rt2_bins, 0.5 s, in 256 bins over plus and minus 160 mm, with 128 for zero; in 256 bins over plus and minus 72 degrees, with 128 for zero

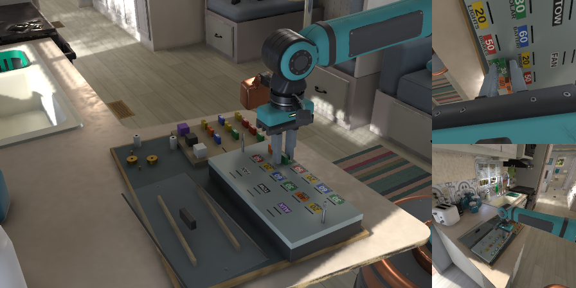R 645 -273 76, 0 0 -100, 95 -32 0, 21. Camera 1342 208 608, -61 -60 -51, -69 73 -3

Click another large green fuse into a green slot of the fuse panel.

0 123 120 153 128 129 128 206
